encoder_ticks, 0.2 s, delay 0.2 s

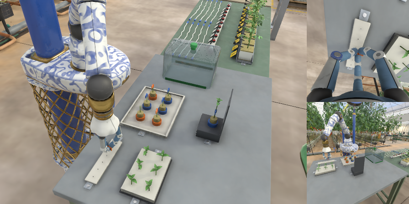R joints 38 36 -10 110 10 35 -44, 365 -315 57, 0 0 -100, 98 -18 0, 3, tips 0 -8 146, 9 5 146, -9 5 146. Torso joints 590. Base. Camera 726 -745 719, -32 69 -65, 90 43 3
2477,2455,1933,3298,2159,2449,1552,3,0,-8,146,9,5,146,-9,5,146,590,0,0,2048

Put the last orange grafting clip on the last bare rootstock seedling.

2286,2355,1837,3430,2213,2431,1919,0,0,-4,145,3,1,143,-3,1,143,590,0,0,2048
